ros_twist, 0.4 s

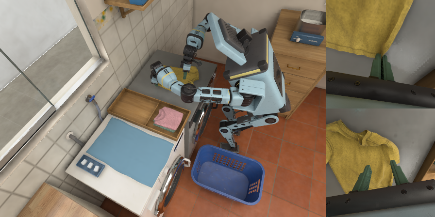R 485 74 969, 14 12 -98, -16 98 10, 45. L 698 123 875, 15 -9 -98, 1 100 -9, 3. Base. Camera 250 1072 2023, 24 -53 -82, -95 -28 -10

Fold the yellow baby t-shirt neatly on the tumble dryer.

right_twist: {linear: {x: -0.063, y: 0.076, z: -0.006}, angular: {x: 0.03, y: -0.03, z: 0.04}}
right_gripper: {position: 0.045}
left_twist: {linear: {x: 0.000, y: 0.000, z: 0.000}, angular: {x: 0.00, y: 0.00, z: 0.00}}
left_gripper: {position: 0.003}
cmd_vel: {linear: {x: 0.000, y: 0.000}, angular: {z: 0.000}}
